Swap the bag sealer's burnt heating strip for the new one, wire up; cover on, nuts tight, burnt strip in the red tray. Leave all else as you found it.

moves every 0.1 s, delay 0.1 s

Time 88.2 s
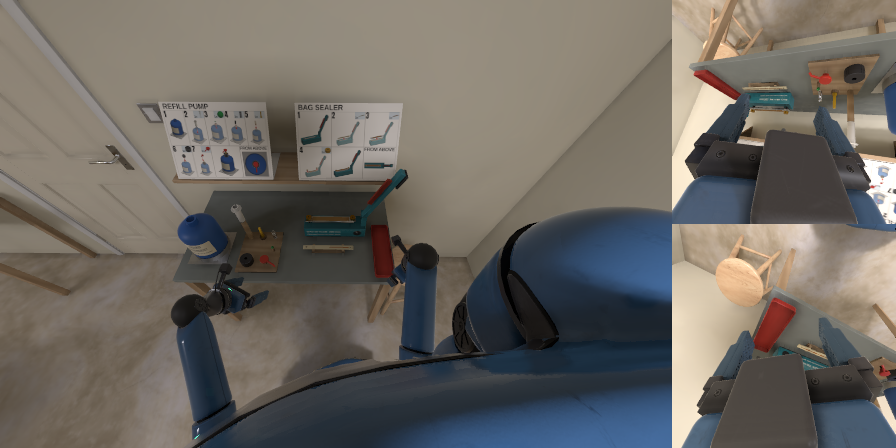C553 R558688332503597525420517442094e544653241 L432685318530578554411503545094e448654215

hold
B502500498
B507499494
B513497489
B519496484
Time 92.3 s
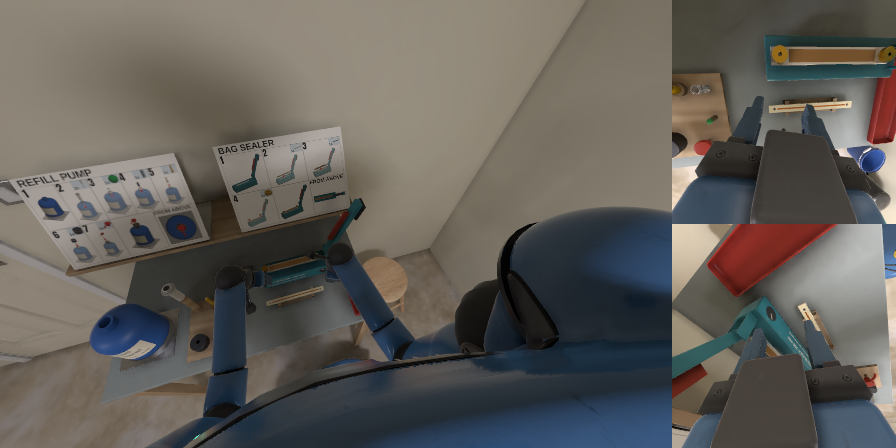C553 R494704343487597522491521403056e545655260 L432703332505593535600495498056e443654231

R470507538500491498500 L494510528497549519500
R472507537501491498500 L494511527496547520500
R477506530501492499500 L495508522495539517500
R484504520500494499500 L496505515495528513500
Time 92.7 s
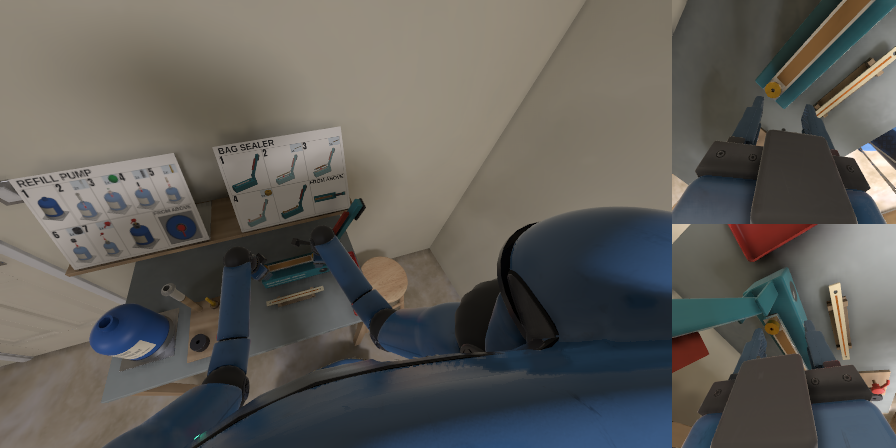C553 R481708359487597520505521402056e534651278 L430707344501596527571518432056e441650247

R492501510 L498502507498515508500
hold
hold
hold
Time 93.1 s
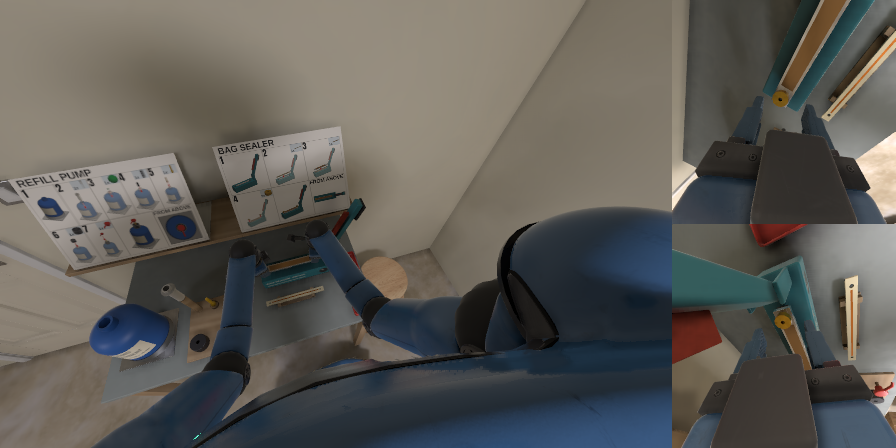C553 R478708363487597520509521403056e529649285 L429708347497597524554522419056e441648254

hold
hold
R500503502497500498486 L499503502496500499486
R500506502494500496500 L499506503492500499500
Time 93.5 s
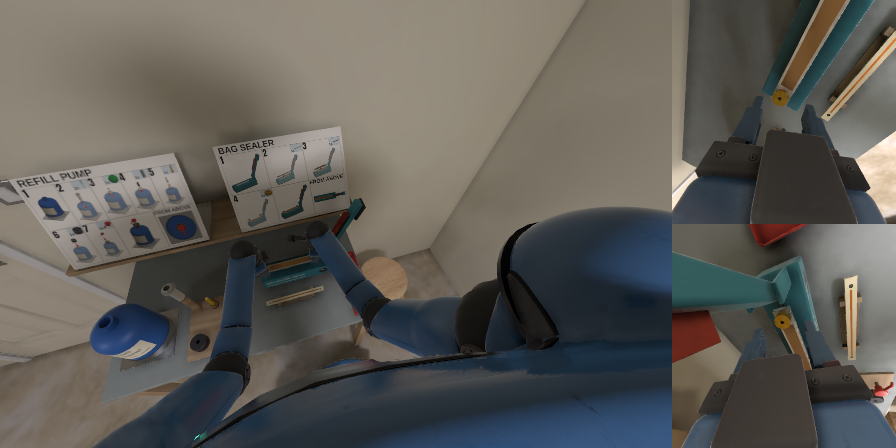C553 R478709363488597519509520403056e529649285 L429709347497597524554521419056e441648254

R500508503491501494500 L498508505488501499500
R500510504489501493500 L498510506486501499500
R499511504490501494500 L497510506488501499500
R500511503493501496500 L498510503491501499500
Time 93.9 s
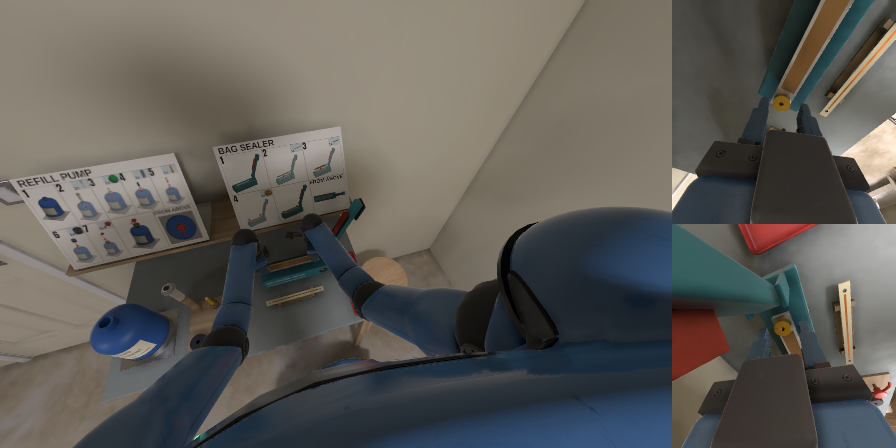C553 R478714365498600504509504400042e522642296 L428713350499600504553504415042e439640270

R501510500497501498500 L499510501
R501509499499501499500 L501510499499501500500
R500505498 L501506498
hold
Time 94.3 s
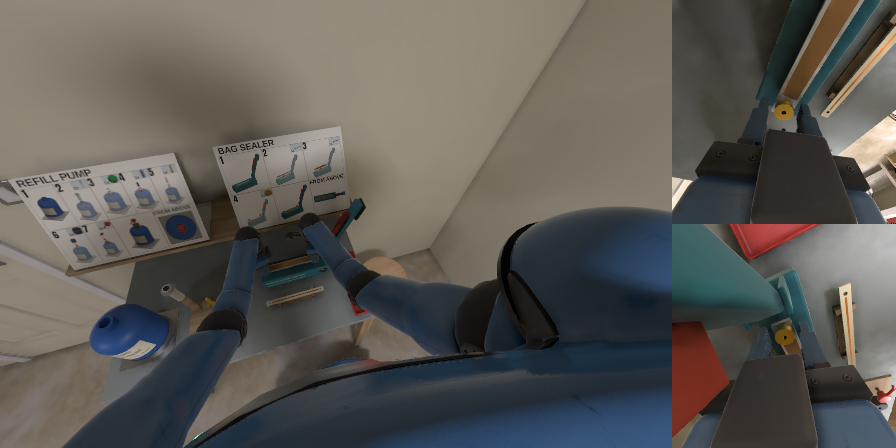C553 R478717365500600500508500400042e520640299 L428717350500600499552500415042e438636274

hold
R500500501500500500474 L500500500500500500474
hold
hold
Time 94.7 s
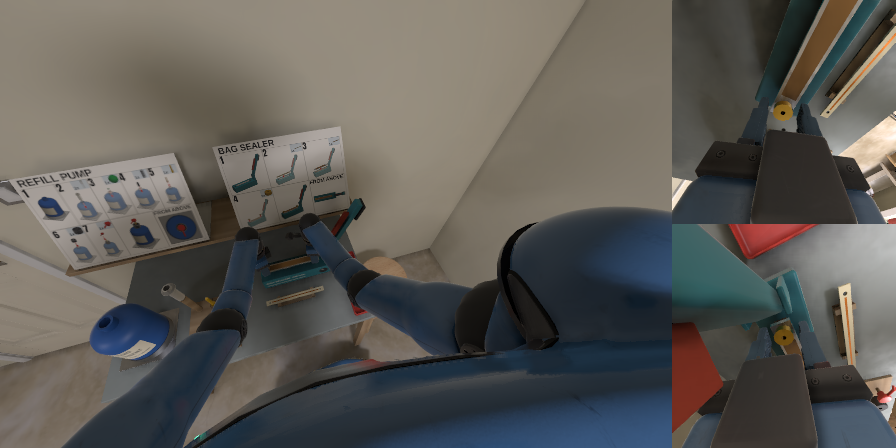C553 R478718365500600500508500400042e520640299 L428718350500600500552500415042e438636274

L500499500
hold
hold
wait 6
R500499500500477501500 L500498499500477499500
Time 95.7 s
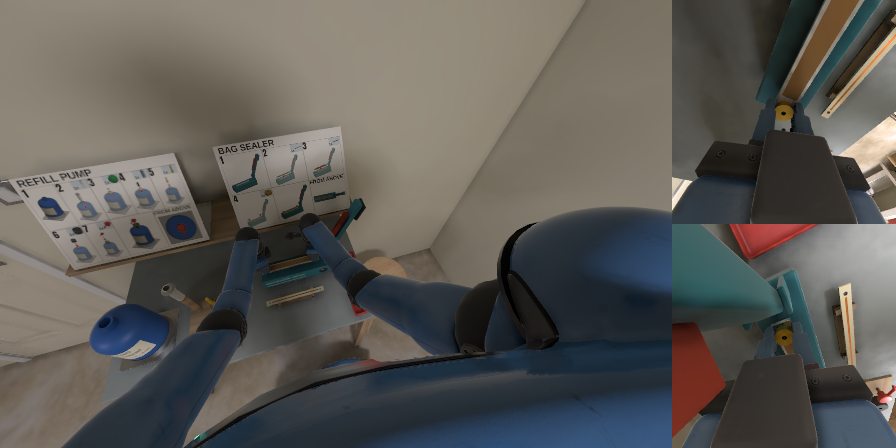C553 R478718365500600500508500400025e520640299 L428718350499600500552500415025e438636274

R500499500500454501500 L500498499500454499500
R500499500501447500500 L500498500500447500500
R500499500501447500500 L500498500500447500500
R500499500500447500500 L500498500500447500500
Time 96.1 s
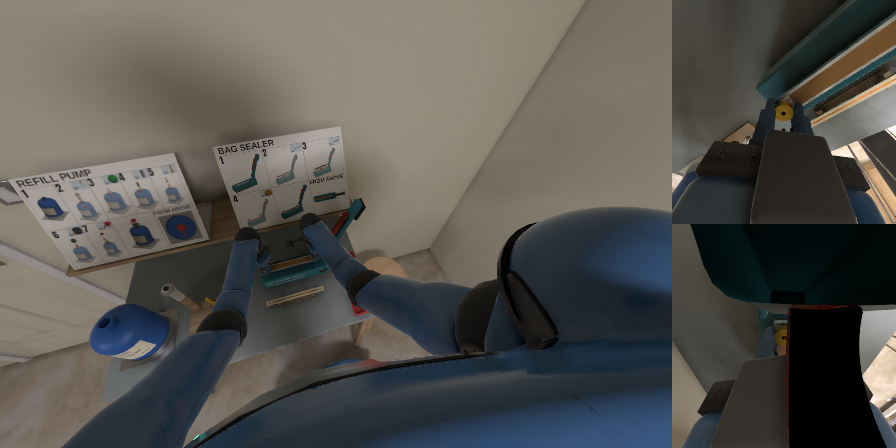C553 R478718365500600500559500419025e520640299 L428718350500600500589500454025e438637274

R500499500500447500500 L500498500500446500500
R500499500500447500500 L500498500500446500500
R500499500500447500500 L500498500500447500500
R500499500500447500500 L500498500500447500500
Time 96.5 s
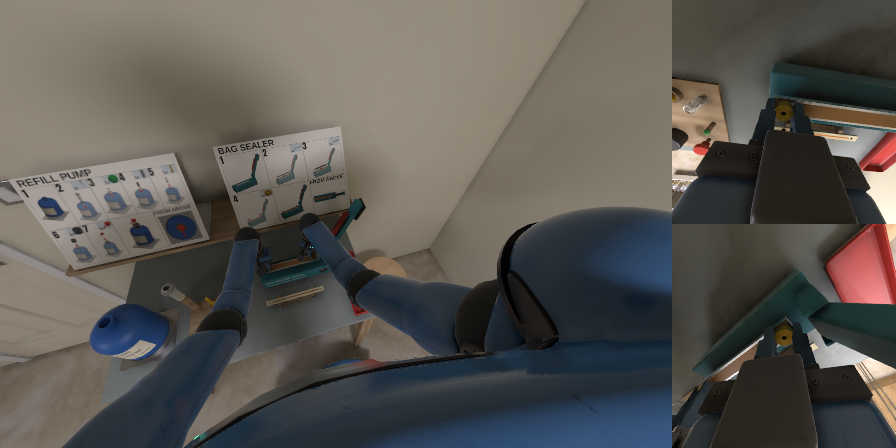C553 R478718365500600500600500498025e520640300 L428718350500600500590500544025e438636274

R500499500500447500500 L500498500500447500500
R500499500500447500500 L500498500500447500500
R500499500500446500500 L500498500500447500500
R500499500499446500500 L500498500500447500500
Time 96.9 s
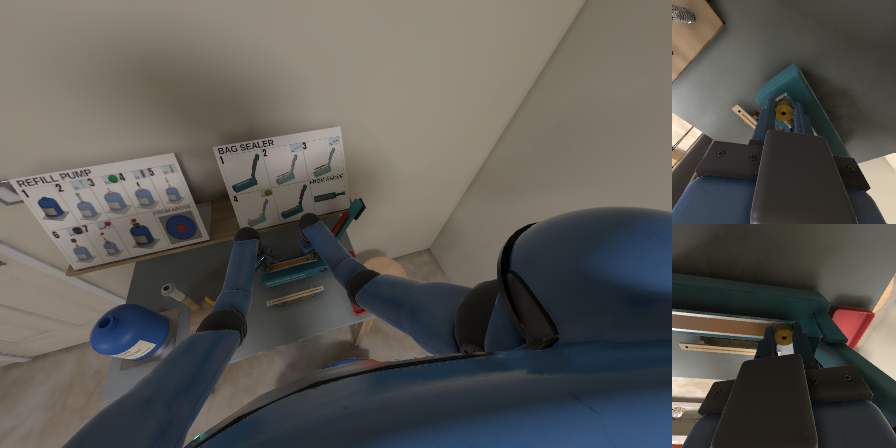C553 R478718365500600500577500564025e520640300 L428718350500600500539500592025e438637274

R500499500499451500515 L499498500500450500514
R500499500500470500508 L499498500500469500508
R500499500500490500500
hold
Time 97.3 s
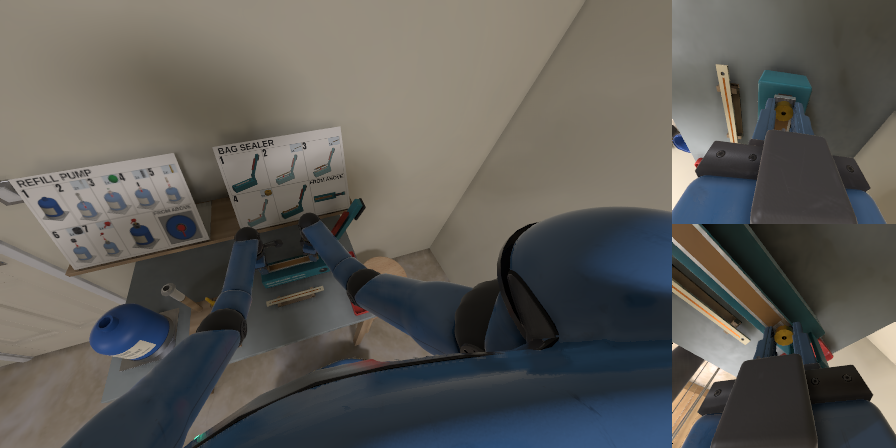C553 R478717365500600500520500598034e520640300 L428718350500600500473500596025e438637274

L500500499500500500500
hold
R501500500500504500500 L501500499500504500500
R501500500500522500500 L501500500500523500500
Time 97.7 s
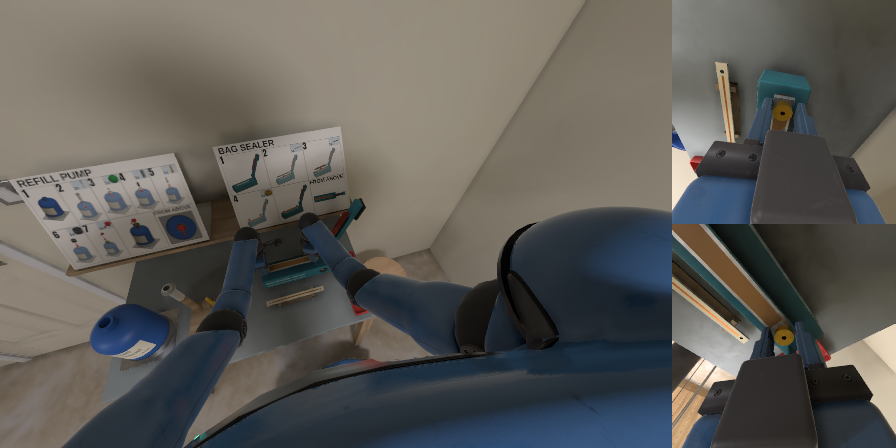C553 R478717365500600500519500598033e520640300 L427717351500600500472500596033e438637274

R500500499500543500500 L501500500500543500500
R500500499500552500500 L500499500500552500500
R500500500500553500500 L500500499500553500500
R500500500500553500500 L500500499500553500500
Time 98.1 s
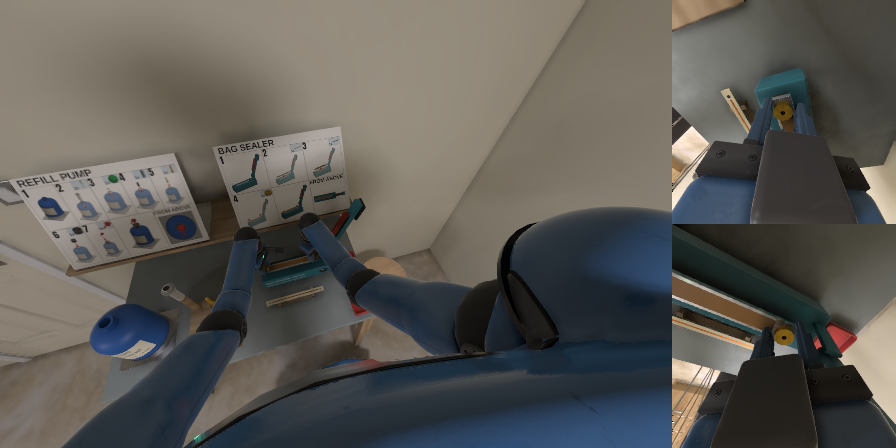C553 R478718365500600499568500574033e520640300 L428717351500600500527500596033e438637274

R500500500500553500500 L500500499500553500500
R500500500500553500500 L500500500500553500500
R500499500500553500500 L500500500500553500500
R500499500500553500500 L500499500500553500500
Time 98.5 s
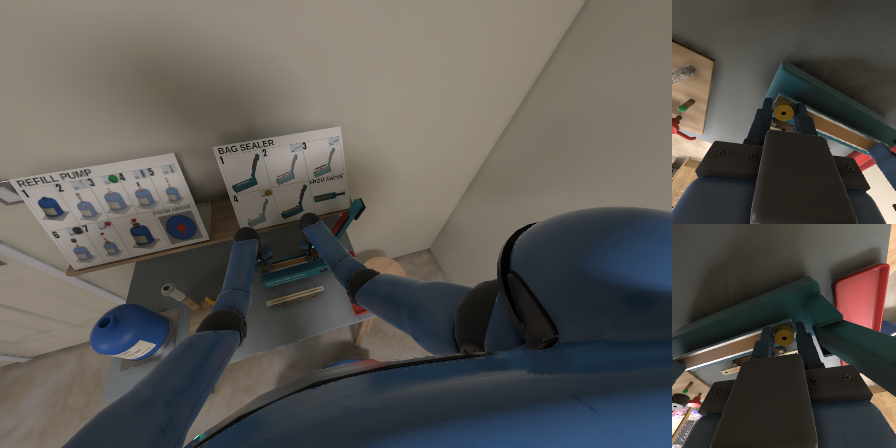C553 R478718365500600499600500501033e520640300 L428717350501600500588499547033e438637274

R500500499500553500500 L500499500500553500500
R500500499501553500500 L500500500500553500500
R500500500501553500500 L500500500500553501500
R500500500500553500500 L500499500500554501500
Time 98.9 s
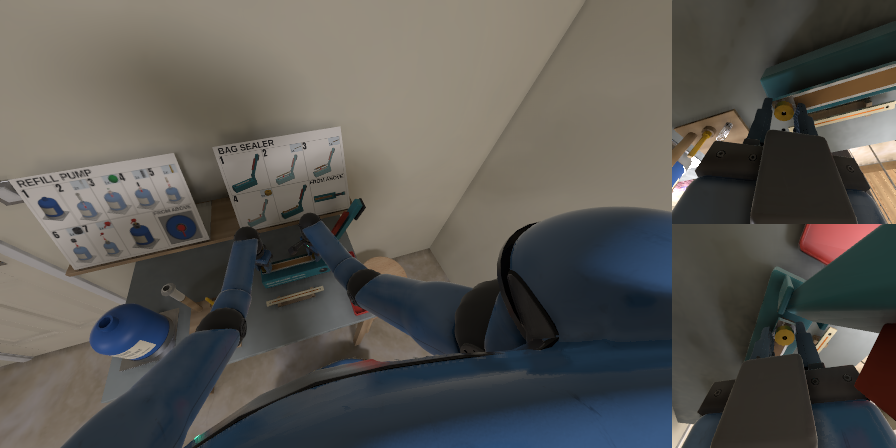C553 R478718365500600500569500428033e520640300 L428718350501600500594499467033e438636275

R500499500500550500500 L500499500500550500500
R500499500500531500500 L500500500500530500500
L500500500500510500500
hold
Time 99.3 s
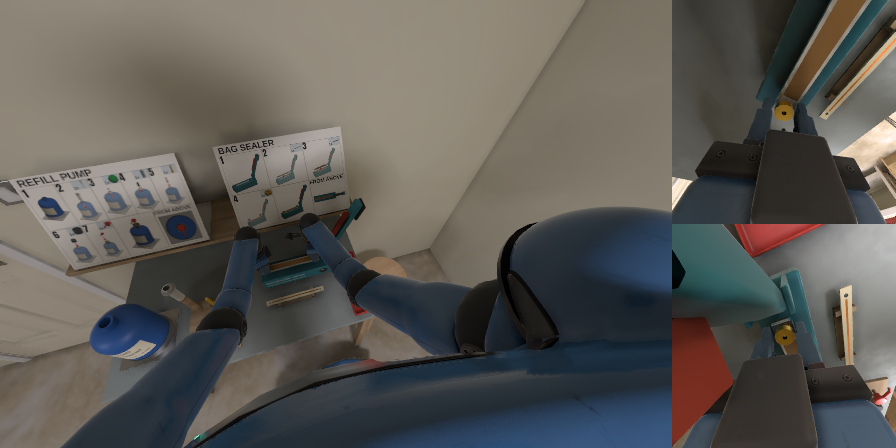C553 R478718365500600500508500400033e520640300 L428718350500600499553500415033e438636275

R500500500500500500483 L500499499500500500483
hold
hold
L500500500
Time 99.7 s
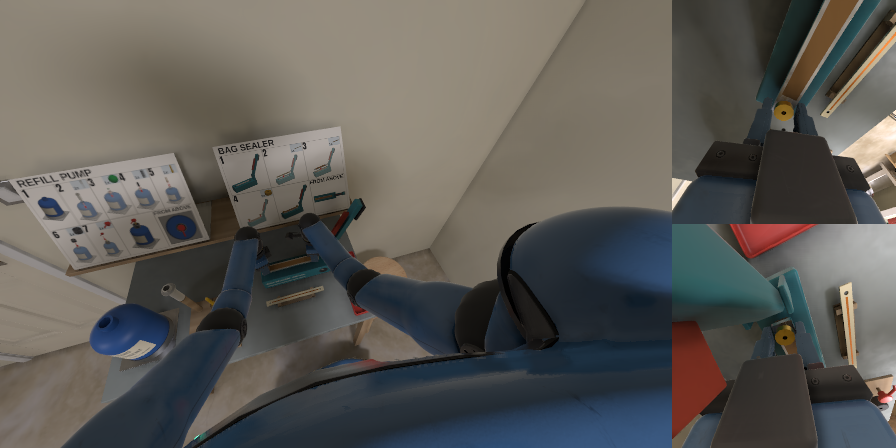C553 R478718365500600500508500400026e520640300 L428717350500600499552500415033e438636275

hold
hold
R500499500501496500500 L500500500500496500500
R500499500500477500500 L500500500500477500500
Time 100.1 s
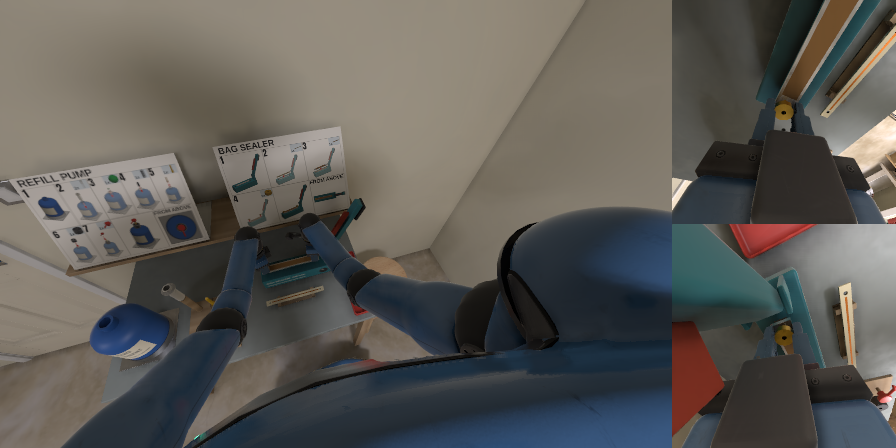C553 R478718365500600500508500400026e520640300 L428717350500600499552500415026e438636275

R500499500500457500500 L500500500500457500500
R500499500500449500500 L500500500500448500500
R500499500500447500500 L500500500500447500500
R500499500500447501500 L500500501500447500500
